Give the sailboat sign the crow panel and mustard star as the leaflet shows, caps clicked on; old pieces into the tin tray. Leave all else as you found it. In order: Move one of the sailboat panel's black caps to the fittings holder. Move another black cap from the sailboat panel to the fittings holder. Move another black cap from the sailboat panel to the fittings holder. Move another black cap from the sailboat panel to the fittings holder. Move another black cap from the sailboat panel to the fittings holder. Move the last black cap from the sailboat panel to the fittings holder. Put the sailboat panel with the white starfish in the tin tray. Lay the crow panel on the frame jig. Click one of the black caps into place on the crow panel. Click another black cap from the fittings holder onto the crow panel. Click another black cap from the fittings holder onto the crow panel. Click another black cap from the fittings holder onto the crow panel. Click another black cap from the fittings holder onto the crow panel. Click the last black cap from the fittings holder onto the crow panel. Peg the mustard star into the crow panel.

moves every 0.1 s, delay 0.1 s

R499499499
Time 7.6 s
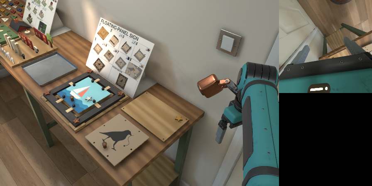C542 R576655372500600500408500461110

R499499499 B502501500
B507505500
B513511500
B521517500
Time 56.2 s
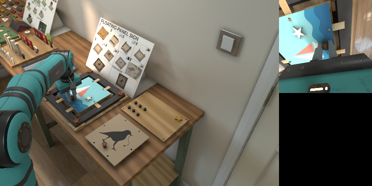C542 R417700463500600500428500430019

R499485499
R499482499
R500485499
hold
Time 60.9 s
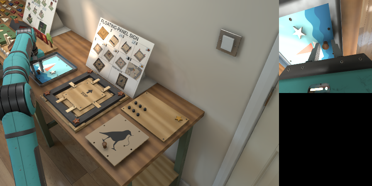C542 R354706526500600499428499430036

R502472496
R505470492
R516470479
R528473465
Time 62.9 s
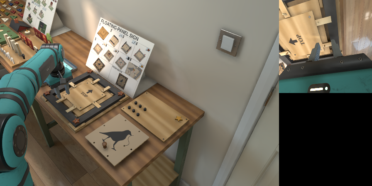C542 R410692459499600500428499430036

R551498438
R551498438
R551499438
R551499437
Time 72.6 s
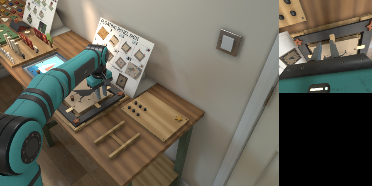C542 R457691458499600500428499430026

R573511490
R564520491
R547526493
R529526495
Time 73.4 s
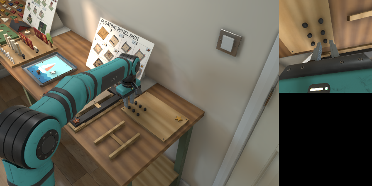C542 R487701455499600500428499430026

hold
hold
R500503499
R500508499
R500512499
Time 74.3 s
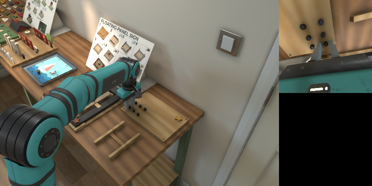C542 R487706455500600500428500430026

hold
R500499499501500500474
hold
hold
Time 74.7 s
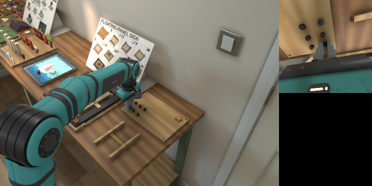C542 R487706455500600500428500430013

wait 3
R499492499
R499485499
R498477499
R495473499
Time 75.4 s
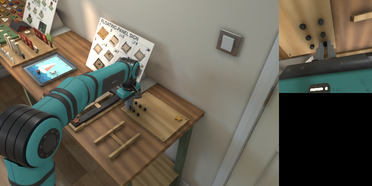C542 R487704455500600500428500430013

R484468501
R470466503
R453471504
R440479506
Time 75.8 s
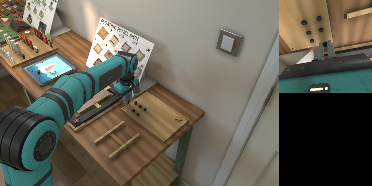C542 R482695455500600500428500430013

R431488507
R427494507500500500500
R428499507
R431502507
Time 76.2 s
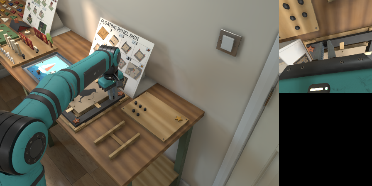C542 R465692458501600500428501430013

R444504505
R459506503
R476505501
hold
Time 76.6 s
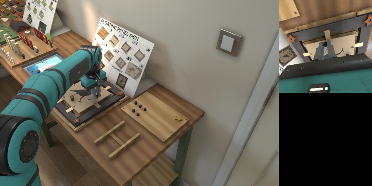C542 R447693460501600500428501430013

hold
hold
hold
R499505499
R499511499
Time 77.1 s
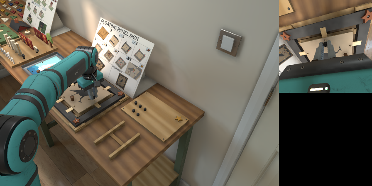C542 R444694460500600500428500430013

R499517499
R500518499
R500517499
R500515499
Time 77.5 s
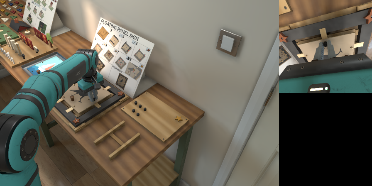C542 R444698460500600500428500430013

hold
hold
hold
hold
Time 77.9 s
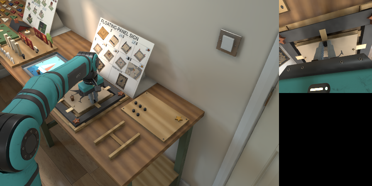C542 R444700460500600500428500430013

R500502499
R500499499
R500498499
R500498499500500500513
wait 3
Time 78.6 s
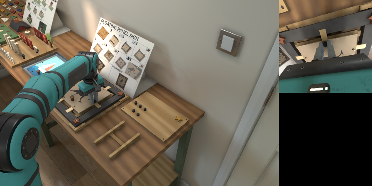C542 R444700460500600500428500430013

hold
hold
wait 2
R499492499
R500485499
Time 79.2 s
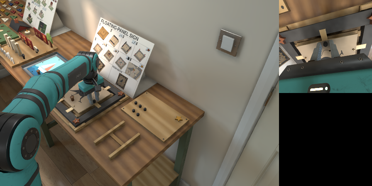C542 R444700460500600500428500430026

R503479499
R510478499
R526480500
R543483501
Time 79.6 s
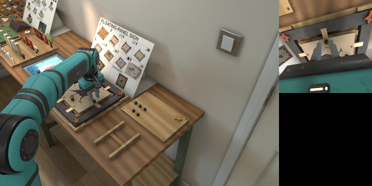C542 R445695460500600500428500430026

R557488502
R565493503
R569497503
R570498503
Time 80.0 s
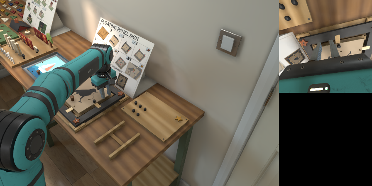C542 R462692461500600500428500430026

R571500503
R570503503
R563512502
R554521502
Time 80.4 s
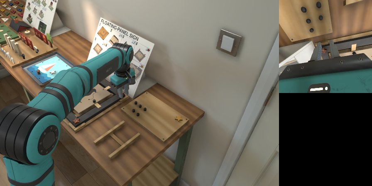C542 R483692462499600500428500430026

R537526501
R522524500
R509517499
R503508498
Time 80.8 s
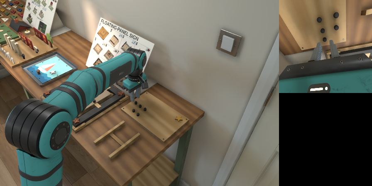C542 R494700463500600500428500430026

hold
hold
hold
R500503499
R500508499
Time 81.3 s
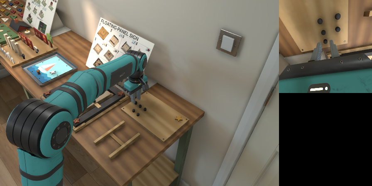C542 R495701463500600500428500430026

R500512499
R500513499
R500509499
hold
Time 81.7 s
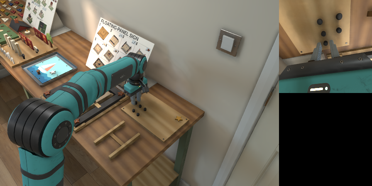C542 R495705463500600500428500430026

hold
hold
R500499499500500500474
hold
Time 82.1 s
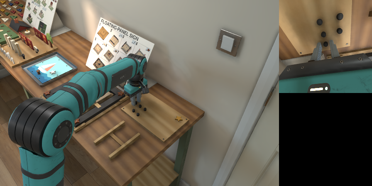C542 R495706463500600500428500430025

hold
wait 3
R499492498
R499485499
R498477499
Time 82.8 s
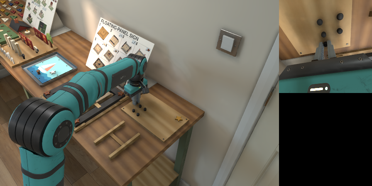C542 R495706463500600500428500430013

R494471501
R482467507
R468464514
R452471522
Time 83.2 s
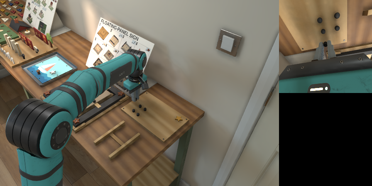C542 R494699463500600500428500430013

R440480528
R433490531
R429495532
R429498532
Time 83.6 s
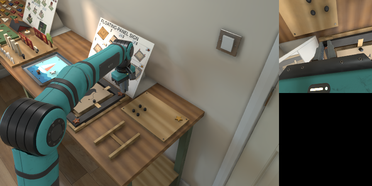C542 R476692472501600500428500430013

R432501530
R445504525
R459507518
R476506510
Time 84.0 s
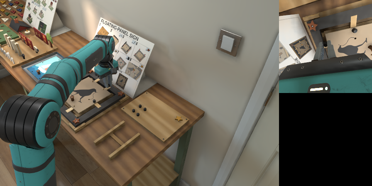C542 R458692481501600500428500430013

hold
hold
hold
hold
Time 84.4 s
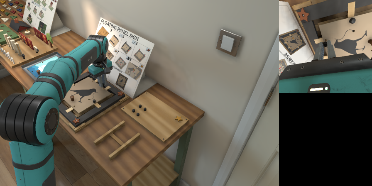C542 R452694483500600500428500430013

R499505498
R500511498
R500516498
R500518499
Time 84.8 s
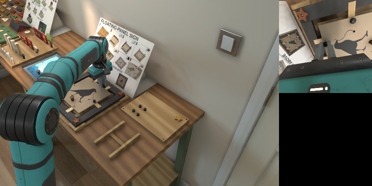C542 R452697483500600500428500430013

R500516499
R499514499
R499510499
hold
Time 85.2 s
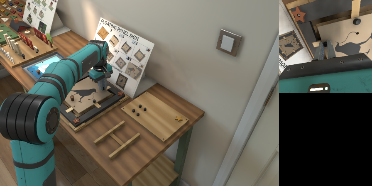C542 R452700483500600500428500430013

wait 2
R500502499
R500499499
R500498499
R500498499500500500513
hold
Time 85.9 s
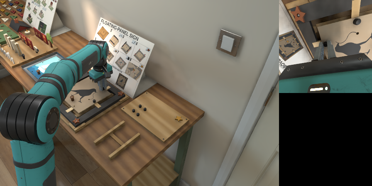C542 R452700483500600500428500430013

hold
hold
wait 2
R499492499
R500485498
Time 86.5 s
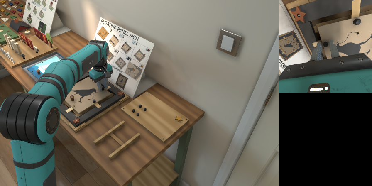C542 R452700483500600500428500430026

R503479496
R508477492
R521479481
R533483471
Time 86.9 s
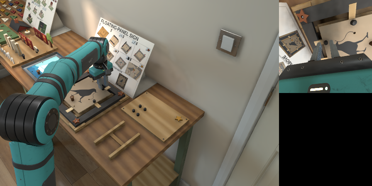C542 R453695482500600500428500430026

R545488461
R551492456
R554496453
R555497452
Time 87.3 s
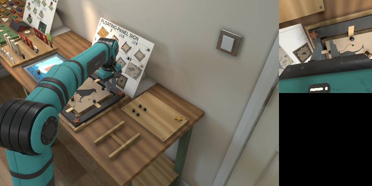C542 R466692472500600500428500430026

R555500452
R553503452
R549513457
R541521462
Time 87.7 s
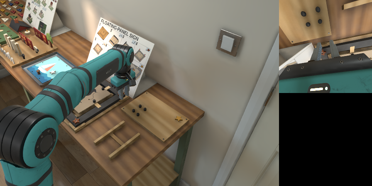C542 R483692458499600500428500430026

R529526474
R517525484
R508517492
hold
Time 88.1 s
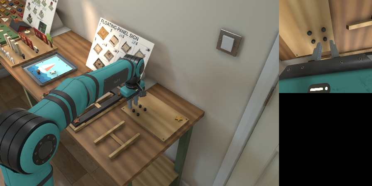C542 R492700450500600500428500430026

hold
hold
hold
R500503499
R500508498
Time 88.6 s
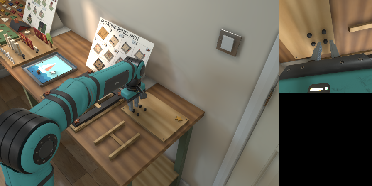C542 R492701449500600500428500430026

R500512498
R500513498
R500509499
hold
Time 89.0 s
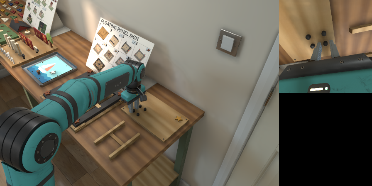C542 R492705449500600500428500430026

hold
R499499499
R499499499501500500474
hold
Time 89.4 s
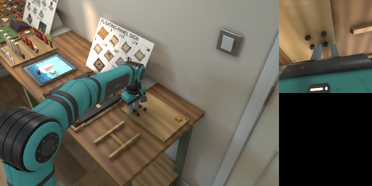C542 R492706449500600500428500430026

hold
R500498499500500500500
hold
hold
hold
